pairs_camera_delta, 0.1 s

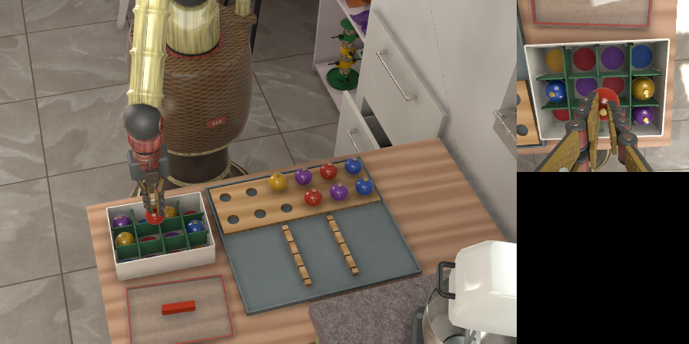R -252 80 1834, -2 68 73, -97 17 -19, 10. Base. Camera 1557, 3 -68 -73

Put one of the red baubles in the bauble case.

position x=-21 y=+14 z=+4 rotation rx=-0.2 ry=-0.4 rz=+0.3 grip=-2 | base forward=+0 left=+0 turn_left=+0.0
